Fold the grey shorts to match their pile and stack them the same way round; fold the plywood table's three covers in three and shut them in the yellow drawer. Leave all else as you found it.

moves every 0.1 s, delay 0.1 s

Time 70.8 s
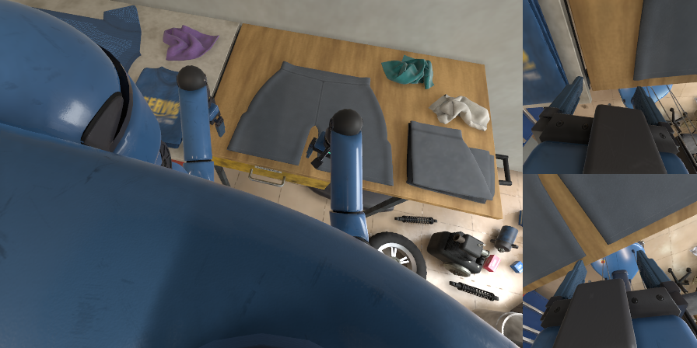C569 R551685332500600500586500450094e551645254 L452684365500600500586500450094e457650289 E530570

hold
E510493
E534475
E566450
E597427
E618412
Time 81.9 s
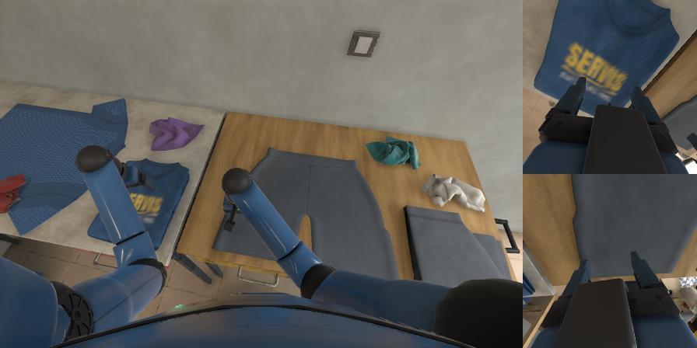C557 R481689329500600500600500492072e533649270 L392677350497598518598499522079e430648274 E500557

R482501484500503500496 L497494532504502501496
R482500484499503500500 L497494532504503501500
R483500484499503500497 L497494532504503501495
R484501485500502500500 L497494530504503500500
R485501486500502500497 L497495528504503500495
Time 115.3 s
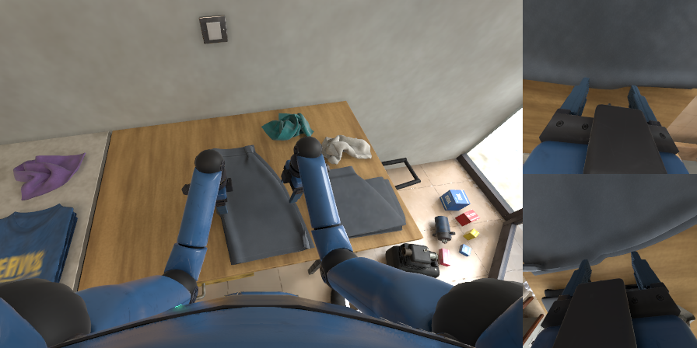C557 R523688354486599497472499596075e546648279 L464688343500600500518500402073e449651268 E500557

hold
hold
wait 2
R500502500 L500502500
R500505500500499500500 L500504500
R500508500500498500500 L501507500
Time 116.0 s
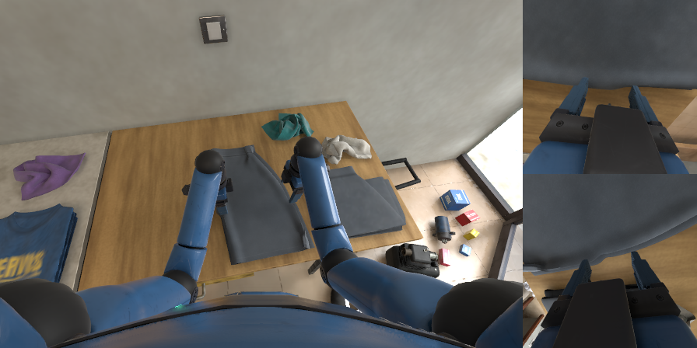C557 R523689354486599497472499596075e546648279 L464688343500600500518500402076e449651268 E500557

R499510500501498500500 L501510500
R499512500501498500500 L501513500
R500513499500498500500 L501513500
R500512499500498500500 L500511500
R500511499 L500510500
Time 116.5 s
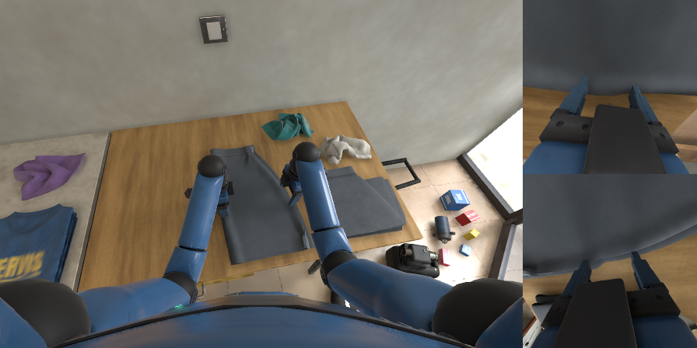C557 R523695354486599497468498595075e546648278 L465695343500600500518500402076e449651266 E500557

R500509500 L500509500
R500508500 L500508500500500500497
R500506500 L500506500
R500504500 L500504500
R500503500 L500502500500500500496
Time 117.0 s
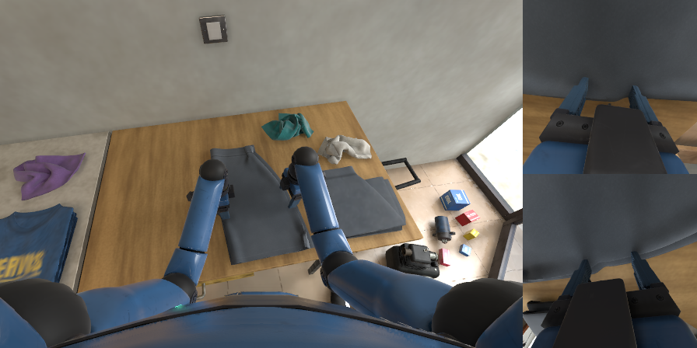C557 R523699354486599497467498594075e546648278 L465699343500600500518500402076e448652266 E500557

hold
L500501500500500500503
hold
hold
hold
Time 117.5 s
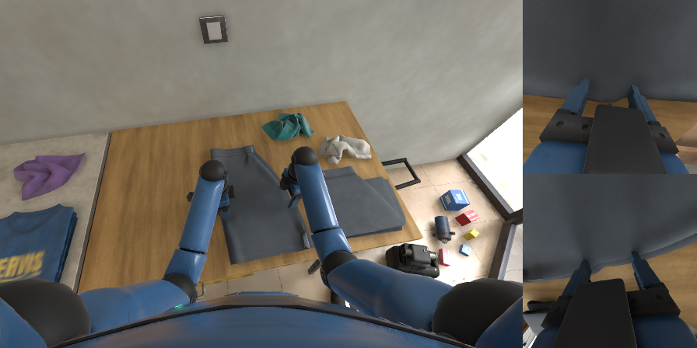C557 R523699354487599497467499594075e546648278 L465699343500600500518500402072e448652266 E500557

hold
hold
R500503500501499500490 L500502500500500500490
R500503500501499500490 L500503500500500500490
R500503500501500500490 L500502500500500500490
R501503500501500501490
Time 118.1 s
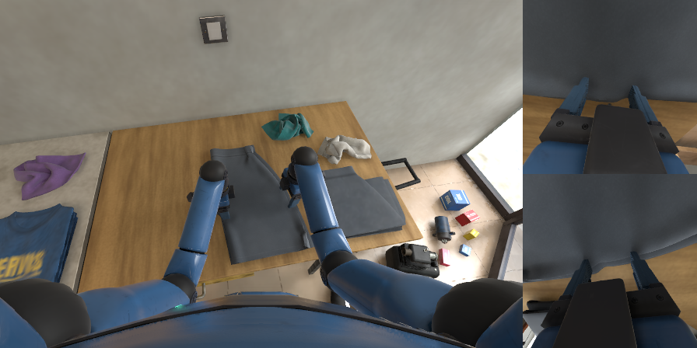C557 R523699354487599497467499594065e546648279 L465699344501600501518500402068e448652266 E500557

L500502500499500501493
R500503501
L500502500500500500500
hold
hold
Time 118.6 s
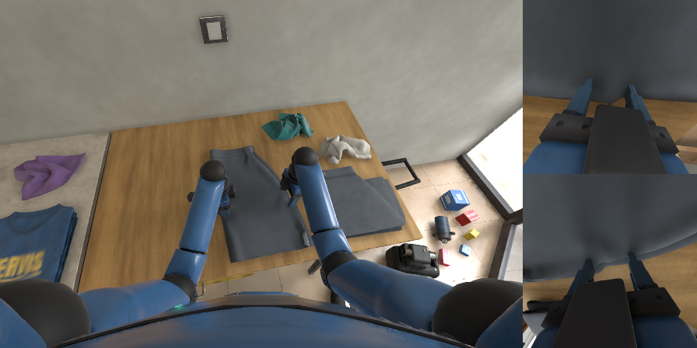C557 R523699354487599497467498594063e546648278 L465699343500600500518500402061e448652266 E500557

R500503501501500500491 L500502501499500500494
hold
R500503501501500500503 L500502500500500500500
hold
hold
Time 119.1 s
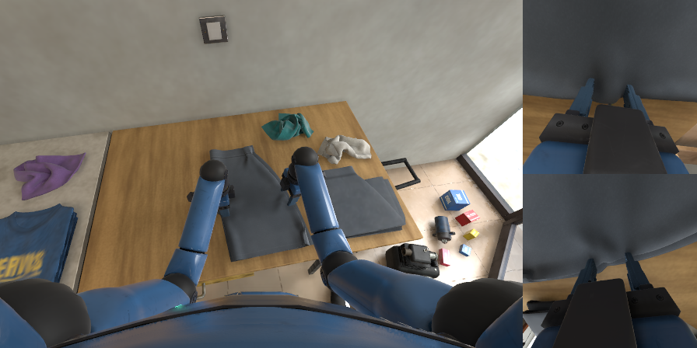C557 R523699354487599497467498594054e546648278 L465699343500600500518500402056e448652266 E500557

R500503501500500501496 L500502500500500500494
hold
R500503500501500500500
hold
hold
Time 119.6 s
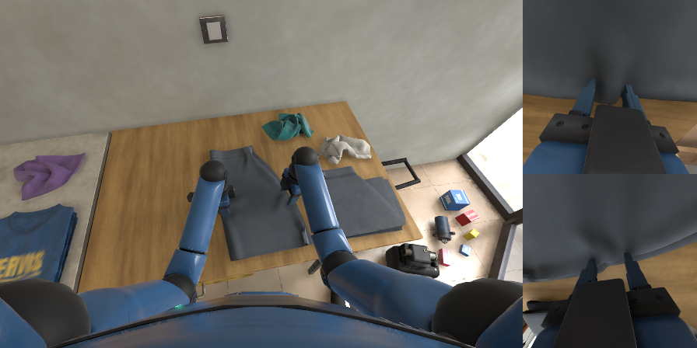C557 R523699355487599497467498594050e546648278 L465699343500600501518501402050e448652266 E500557

hold
R500503500500500500493 L500502500499500500493
hold
hold
L500502500500500500504
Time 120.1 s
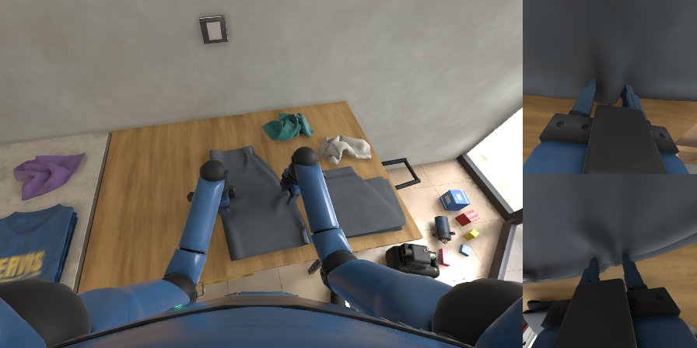C557 R523699354487599497467499594043e546648278 L465699343500600500518500402049e448652266 E500557

hold
hold
R499503501501500501494 L500502500499500500493
hold
hold
hold
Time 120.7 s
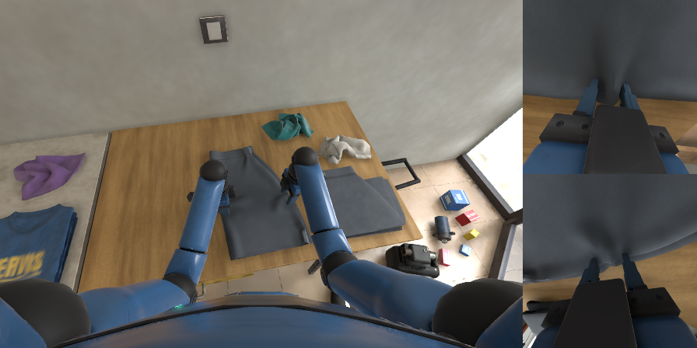C557 R523699354487599497467498594044e546648278 L465699343500600500518500402037e448652266 E500557

hold
hold
R500503500500500500493 L500502500500500500494
hold
hold
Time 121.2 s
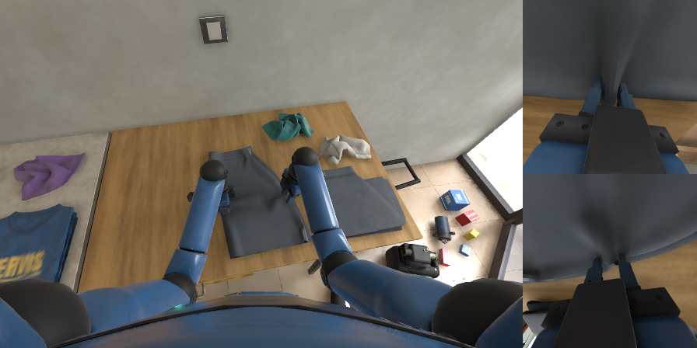C557 R523699354487599497467499594031e546648278 L465699343500600500518500402032e448652266 E500557

R500503501501500500495 L500502500500500500494
hold
hold
R500503500500500500493 L500503500499500500493
hold
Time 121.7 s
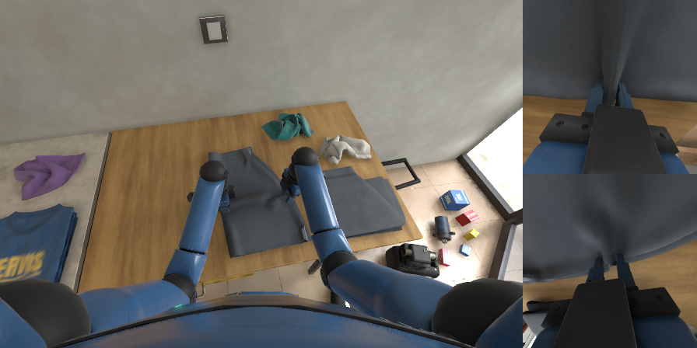C557 R523699355487599497467498594027e546648278 L465699344500600501518501402026e448652266 E500557

hold
R500503501500500500490 L500502500500500500490
R500503501500500500490 L500502500500500500490
R500503500
R500503500500500500494 L500503499499500500493
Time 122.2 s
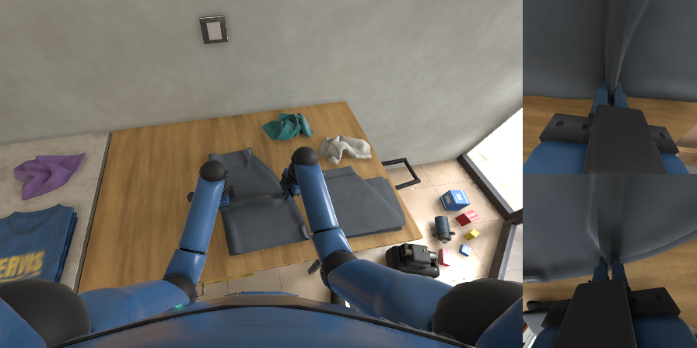C557 R523699355487599497467498594012e546648278 L465699344500600501518501402013e448652266 E500557

R500503500500500500494 L500503499499500500493
R500503500500500500494 L499503499499500500495
L499503500499500500495
L500503500499500500495
hold
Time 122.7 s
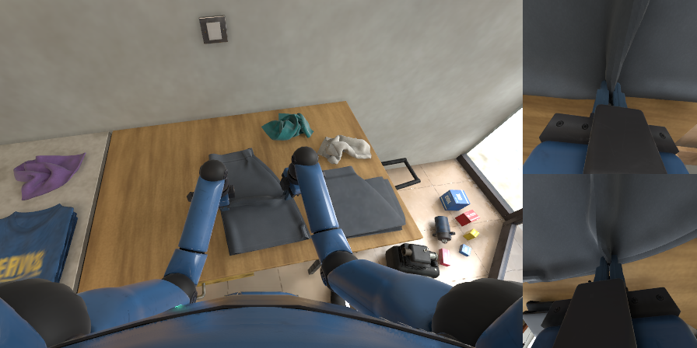C557 R523699355486599497467498594007e546648279 L465699344500600500519500402010e448652266 E500557

hold
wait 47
R500501500501500500500 L500501499500500501500
R500498500 L500498499501500501500
R500494500502501499500 L500494500502500500500
R500489500503502499500 L499489500503500500500
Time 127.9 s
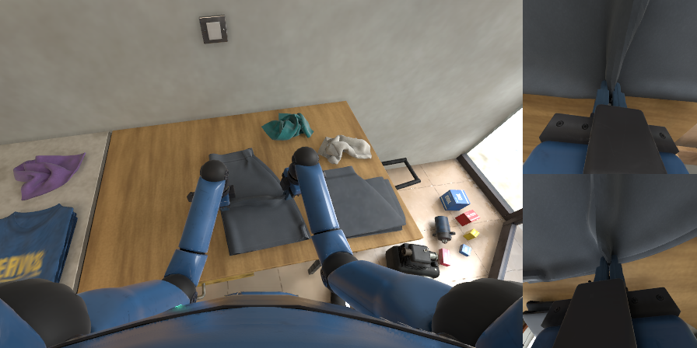C557 R523698354486599498467497594007e546648277 L465698343500600501519501402010e448652265 E500557

R500485500504502499500 L499485500503500501500
R500483500505502499500 L500483500504501501500
R499482500505502499500 L500482500505501501500
R499482500504503499500 L500482500504500501500
R499483500504503499500 L500482501504500501500
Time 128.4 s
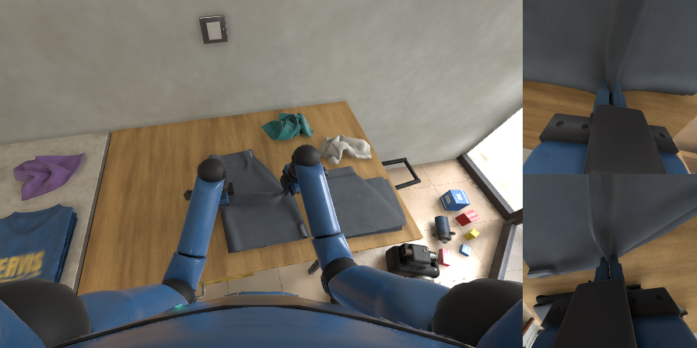C557 R522689354488599507471490595007e546649274 L465689343498600509518509402009e448652263 E500557

R499483501505502499500 L500483501504500501500
R500485501504501499500 L500485500504500500500
R500488500503501500500 L500487499503500500500
R500491499502502500500 L500491500502500500500
R500494500 L500494500502500500500
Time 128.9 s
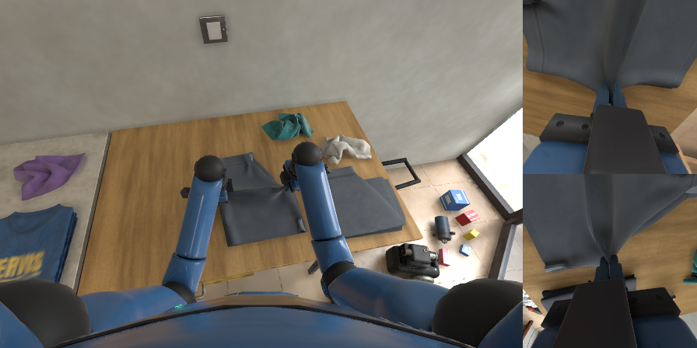C557 R522681355490598515474483595007e546650273 L465681343497599516518516403009e448652262 E500557

R500497500501500500500 L500497500
hold
R500500500
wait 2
R500498500 L500498500
R500496500501500500500 L500496500502500501500
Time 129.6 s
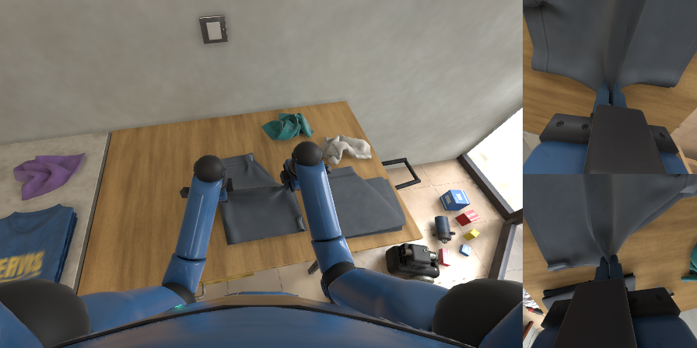C557 R522680355490598516475482595007e546650272 L465680344497599517518517403009e448652262 E500557

R500493500503501500500 L500493500503500501500
R500490500505501500500 L500490500504500501500
R500487500506501500500 L500487500505500501500
R500485500507501500500 L500485500507500501500
R499483501507501500500 L499482501508500501500
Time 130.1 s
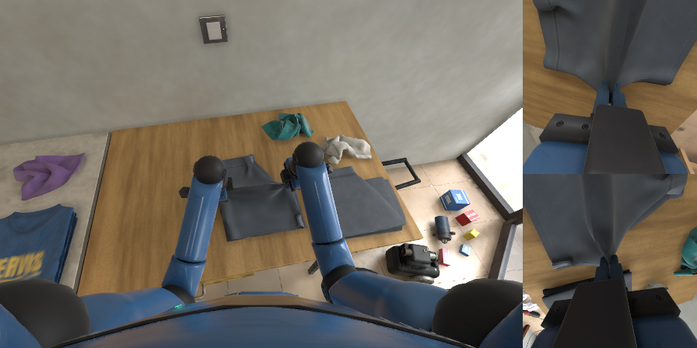C557 R522675355490597524476475594007e546651270 L465675344495597524517525405009e448653260 E500557

R499481501508501501500 L500480501508500501500
R500479501509501501500 L500479501508500502500
R500478501509502500500 L500479501509500502500
R500478502509502500500 L500478501510500502500
R500478502509501501500 L500477502509500502500
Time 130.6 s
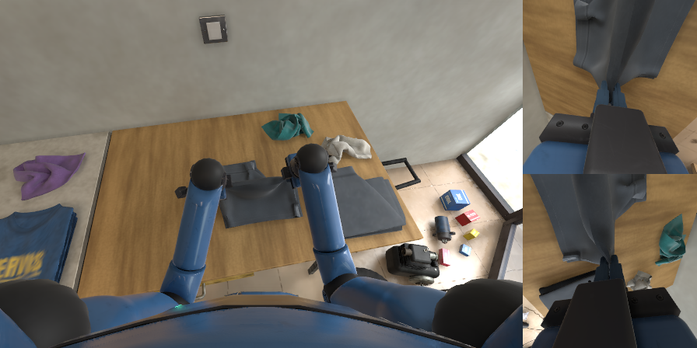C557 R522664356490591539479460589007e547651266 L464664344493591540516541410009e448653257 E500557

R500478501509501501500 L499478502509500501500
R499479501509501501500 L499479502509500501500
R499480502509501501500 L500480501508500502500
R500481502508501501500 L500481501507500502500
R500482502507501501500 L499482502507500501500
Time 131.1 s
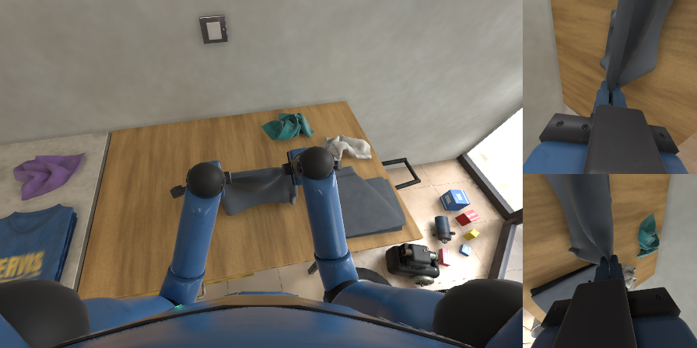C557 R522652357490583554481445581007e547652264 L464652345490584554515555418009e448653256 E500557

R499483502506501501500 L499483503507500501500
R499482503506501501500 L499482503507500501500
R499481504507500501500 L500481503507500501500
R499481504507500501500 L500481504507500502500
R500480505507501502500 L499480505507500502500
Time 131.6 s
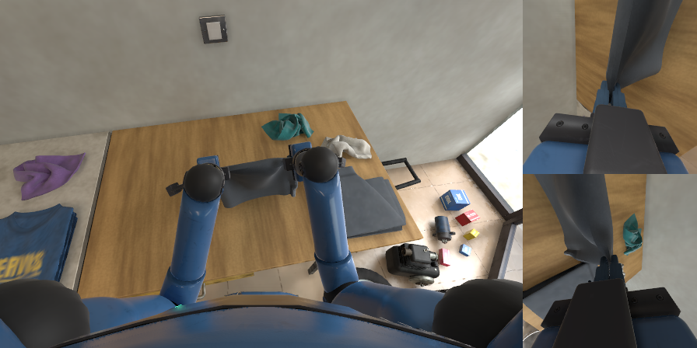C557 R521643358489577563483436575006e547652264 L464643347489577563514564425009e448653256 E500557

R500480505507501502500 L499479505507500501500
R499480505507500501500 L499479505507500501500
R499480505507500502500 L499480505507500501500
R499481505507501502500 L499481505507500501500
R499482505506501502500 L499482505507500501500
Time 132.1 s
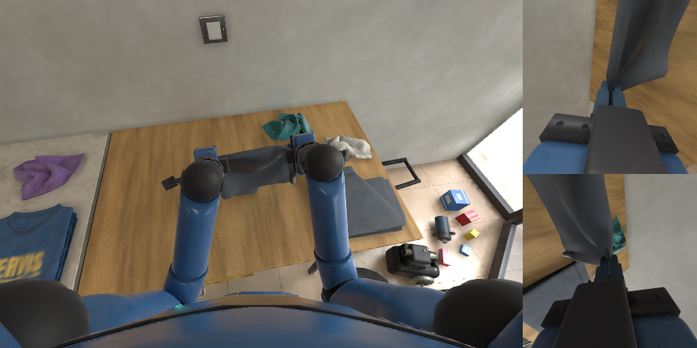C557 R521631361487566574486425565006e546651267 L463631350487567573512575435009e450653260 E500557

R499483505506500501500 L499483505506500502500
R499485505505500501500 L499484504505500501500
R499486504505500502500 L499486504505500501500
R500488503504500501500 L499488503505500501500
R500490502503500501500 L500490502504500501500
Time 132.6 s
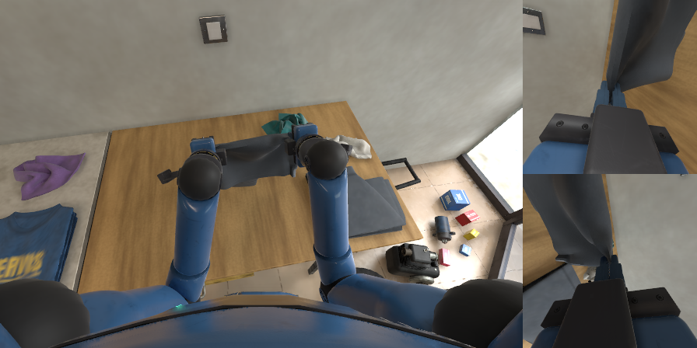C557 R520624364485559579489419558006e545651269 L463624353485559579511581442009e451652262 E500557

R500493502503500501500 L500493502
R500495501 L500495501502500500500
hold
L500499500
hold
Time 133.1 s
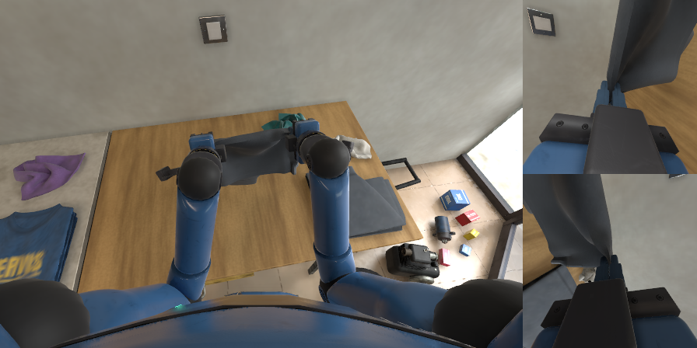C557 R520620365485556581489417555006e545650270 L463620354485556582510583445009e452652263 E500557

hold
hold
hold
hold
hold
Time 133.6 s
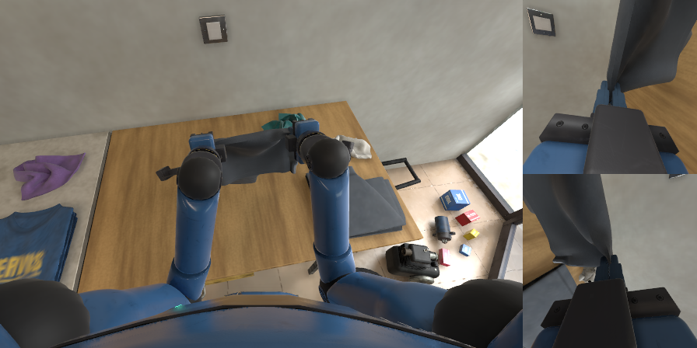C557 R520620365485556581489417555006e545650270 L463620354485556582510583445009e452652263 E500557

hold
hold
hold
hold
hold
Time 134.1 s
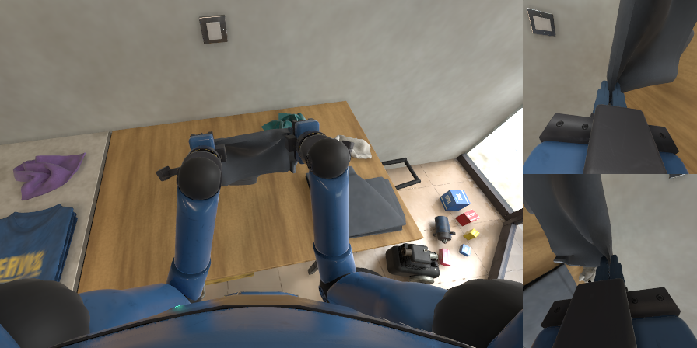C557 R520620365485556581489417555006e545650270 L463620354485556582510583445009e452652263 E500557

hold
hold
hold
hold
hold
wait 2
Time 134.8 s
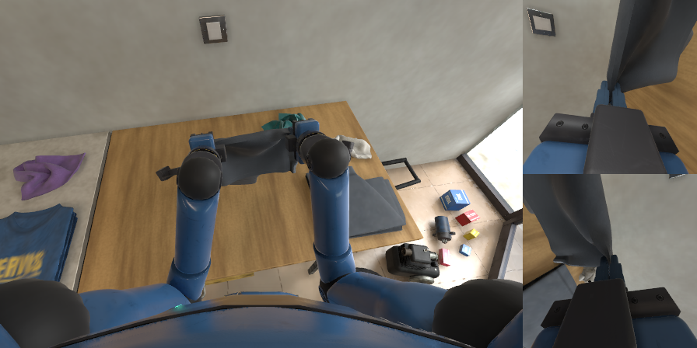C557 R520620365485556581489417555006e545650270 L463620354485556582510583445009e452652263 E500557

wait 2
B498499496
B493495484
B486489468
B478485454
B473482443
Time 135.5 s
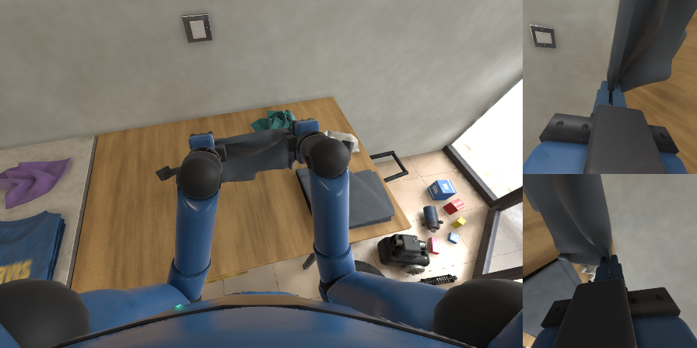C557 R521621364485557581489418555006e545650271 L463621353485556581511583445009e452652262 E500557

B470480436
B470480435
B472481439
B475484447
B481488459
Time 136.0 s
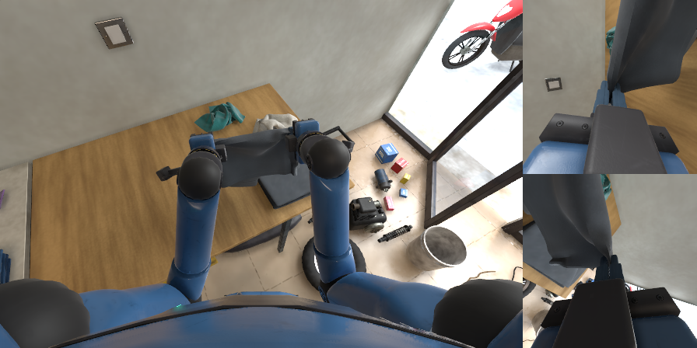C557 R520620365485556581489417555006e542650273 L463620354485556582510583445009e449652264 E500557

B488492473
hold
hold
hold
hold
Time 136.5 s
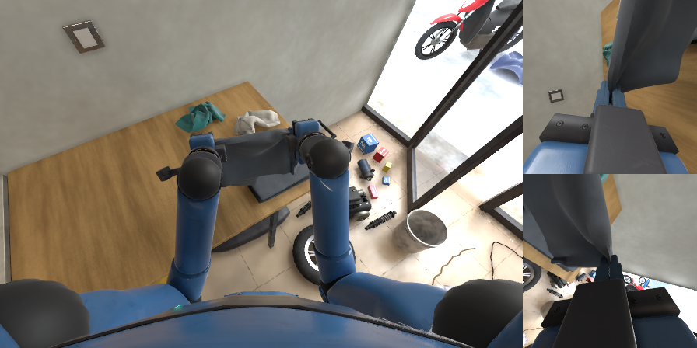C557 R520620365485556581489417555006e545650270 L463620354485556582510583445009e452652263 E500557

hold
hold
hold
hold
hold
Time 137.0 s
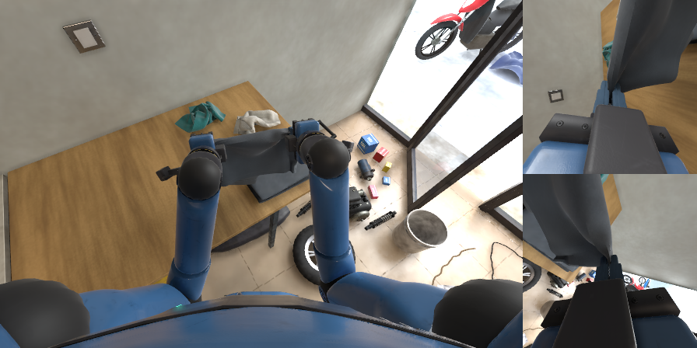C557 R520620365485556581489417555006e544650271 L463620354485556582510583445009e451652263 E500557

hold
hold
hold
hold
hold
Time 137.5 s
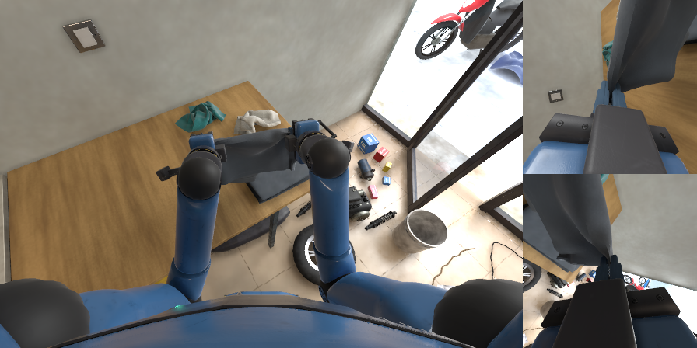C557 R520620365485556581489417555006e545650270 L463620354485556582510583445009e452652263 E500557

hold
hold
R500500501 L500500500
R500500502 L501499501
R500499505500499500500 L501499504500499500500
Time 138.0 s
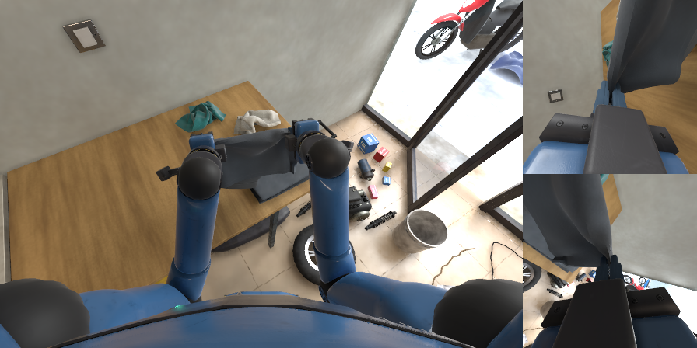C557 R520621365485556581489417555006e545650270 L463621354485556582510583445009e452652263 E500557

R500499508 L501500506
R501500511500499500500 L501500508500498500500
R500500512500498500500 L501499509
R500500514500498500500 L501499510500498500500
R500500517500498500500 L501500512500497500500
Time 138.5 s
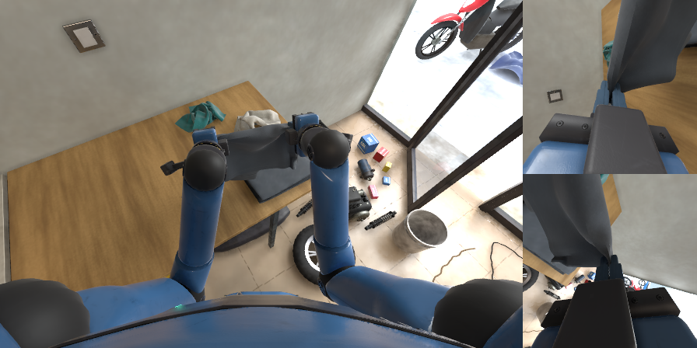C557 R520621372482556581487417555006e545649275 L463621359482556581512583445009e454651267 E500557

R500500519500497500500 L502500514501497500500
R501500520500497501500 L502500515500497500500
R501500521500497501500 L502500516500497500500
R500500523500497500500 L502500516500497500500
R500500524500497500500 L502500517500497500500
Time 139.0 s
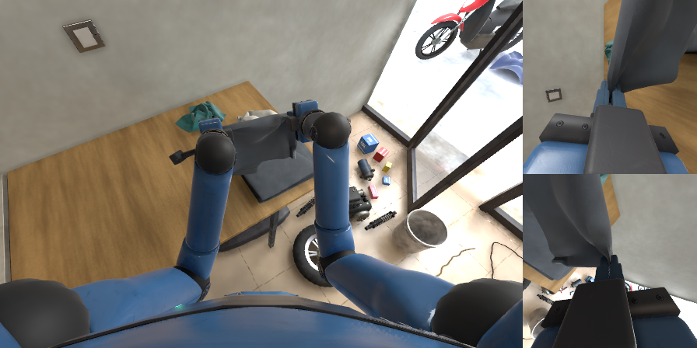C557 R520621382478557579485418555006e545647281 L464621367478557579516582446009e456649272 E500557

R500500524500496500500 L502500518500497500500
R500500525500496500500 L502500519500496500500
R500500526500496500500 L503500519500496500500
R501500527500496500500 L503500519500496500500
R501500527500497500500 L503500520500496500500
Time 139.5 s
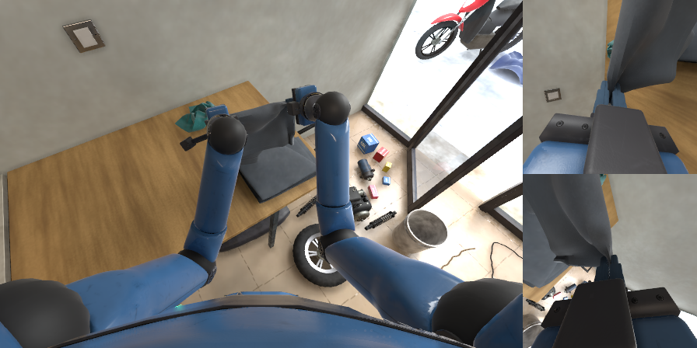C557 R520622397472558577480418554006e545642292 L466622377472557577520582446009e459646281 E500557

R500500527500497500500 L502500520501496500500
R500500527500496500500 L502500519500496500500
R500500526500496500500 L503500519500497500500
R500500525500496500500 L503500519500497500500
R501500525500496500500 L502500518500496500500
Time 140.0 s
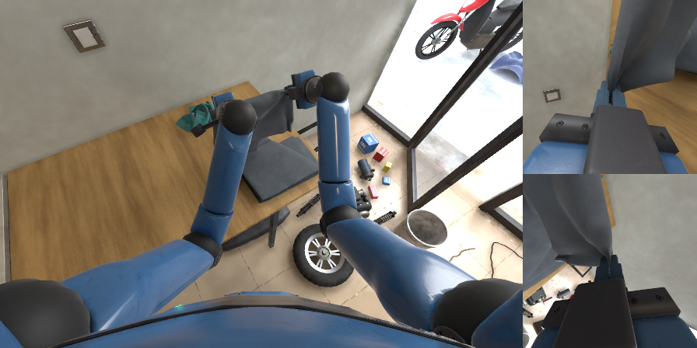C557 R520623414466558574475419553006e547633305 L467623390466558574524582447009e463640291 E500557

R501500525500497500500 L502500518500496500500
R500499524501497500500 L503500518500497500500
R500500523501497500500 L503499517500497500500
R501500521500497500500 L502499515500497500500
R501499519500497500500 L502500514501497500500
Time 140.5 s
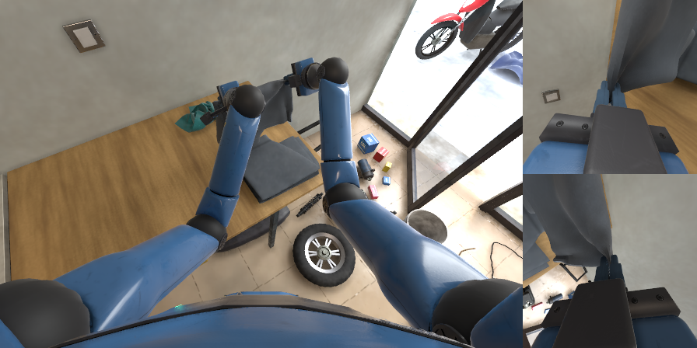C557 R520623428461558571472419551006e548624314 L468623400461558571528581449009e466635298 E500557

R500499518500497500500 L502500513501497500500
R500500517500498500500 L502499512500498500500
R500499515500498500500 L501499510500498500500
R500499513500498500500 L501500509500498500500
R500499510 L501499507
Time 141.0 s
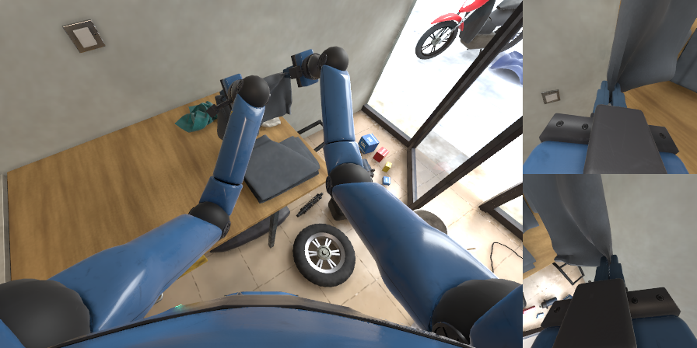C557 R520624437458559569469419550006e549615321 L469623407458558569530581450009e468630303 E500557

R501499507500499500500 L501499505500499500500
R500499505 L500499504
R500499503
R500499501 L500499500
hold
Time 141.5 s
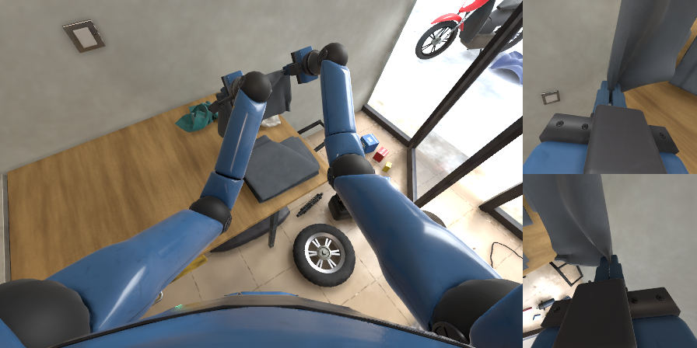C557 R520624440457559568469419550006e549612323 L469624409457559569531581450009e468629305 E500557

hold
hold
hold
hold
R501499498 L500498499
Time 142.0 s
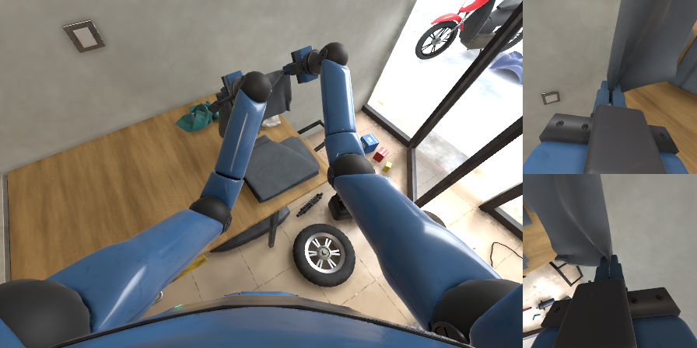C557 R520624440457559568469419550006e549612323 L470624409457559569531581450009e468629305 E500557

hold
L501498498
hold
L500499499500499500500
hold
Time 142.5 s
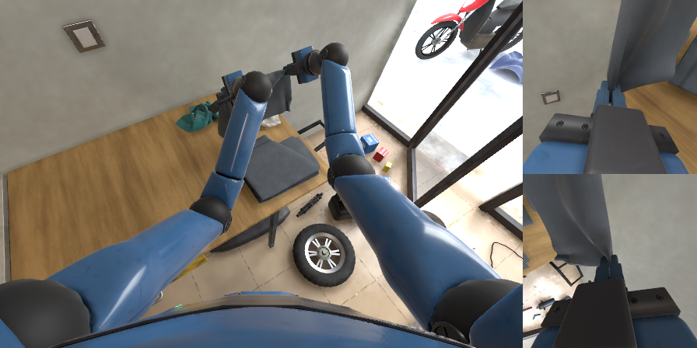C557 R520624440457559568469419550006e549613323 L470623409457559568531581450009e469629305 E500557

hold
L500500499
R500501499 L500502498
R501504498 L501504498
R501506497 L501505497
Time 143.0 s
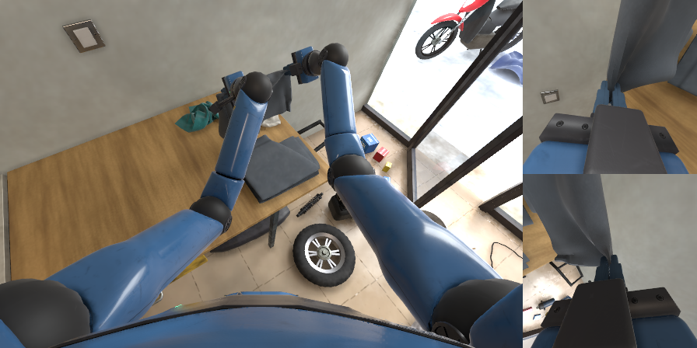C557 R520624440457559568469419550006e549613323 L470624409456559568531581450009e469629305 E500557

R501507497 L501507497
R501509497 L502508496
R502509497 L502509496
R502509496 L502510495
R502509496 L502509495
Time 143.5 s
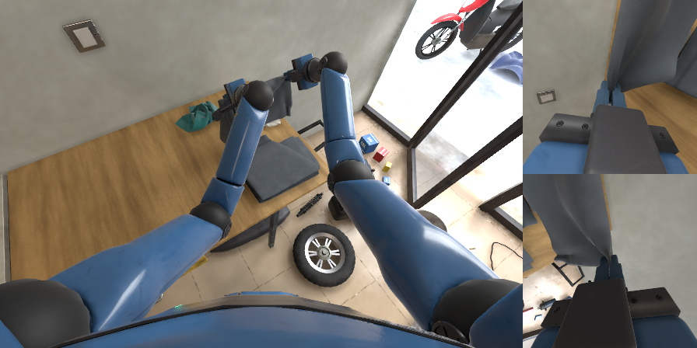C557 R521629438457559568469419550006e549616321 L471629407456559568531581450009e468631302 E500557

R502509496 L502508495
R502508495 L502509495
R503509494 L502509494
R504509493 L503508493501500500500
R504508492 L505508492
